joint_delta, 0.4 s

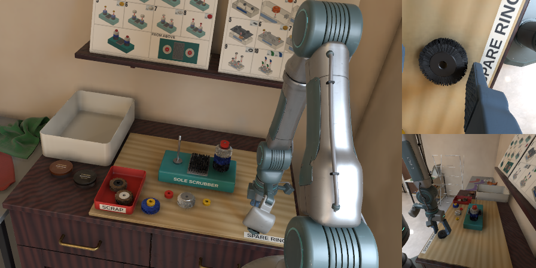R joints -4 36 135 -1 8 -79, 401 27 46, 1 0 -100, -99 11 -1, 68. Torso joints 330. Camera -409 270 855, 84 -5 -54, 1 -99 11

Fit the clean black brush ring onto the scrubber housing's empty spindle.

R501533491494475505500
